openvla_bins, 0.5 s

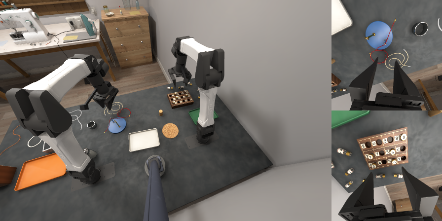R 99 -165 734, -2 57 82, -96 21 -16, 75. L -333 -16 617, 3 58 81, -93 -27 23, 44. Camera 634, 0 -56 -83

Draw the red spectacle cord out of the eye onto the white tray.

128 128 128 128 128 128 255 143 115 152 130 167 183 109
